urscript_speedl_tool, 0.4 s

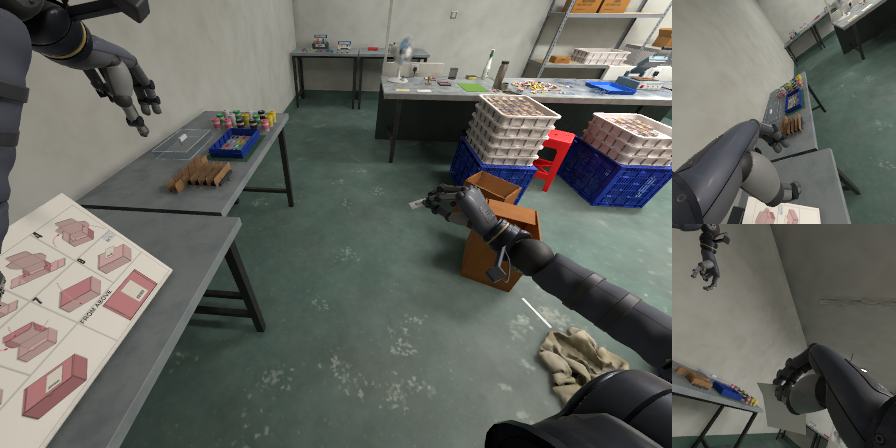R 219 359 481, -64 37 67, -26 -93 27, 0, tips 14 41 123, 24 51 124, 5 52 125, -10 43 56, -22 42 51. L -327 153 452, -4 98 18, 23 18 -96, 52, tips 15 -13 124, 24 -80 125, 6 -80 125, -10 -40 66, -21 -39 59. Base. Head -18 42. Camera 597, 0 66 75, 100 0 0

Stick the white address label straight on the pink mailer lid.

speedl(in_tool([0.000, 0.000, 0.000, 0.00, 0.00, 0.00]), a=5) # right
rq_move(255) # right
set_thumb([0.000, 0.000, 0.000]) # right
set_index([0.000, 0.000, 0.000]) # right
set_middle([0.000, 0.000, 0.000]) # right
set_ring([0.000, 0.000, 0.000]) # right
set_little([0.000, 0.000, 0.000]) # right
speedl(in_tool([0.000, 0.000, 0.000, 0.00, 0.00, 0.00]), a=5) # left
rq_move(117) # left
set_thumb([0.000, 0.000, 0.000]) # left
set_index([0.000, 0.000, 0.000]) # left
set_middle([0.000, 0.000, 0.000]) # left
set_ring([0.000, 0.000, 0.000]) # left
set_little([0.000, 0.000, 0.000]) # left
set_base([-0.005, 0.000, 0.072])
set_head([0.00, 0.00])
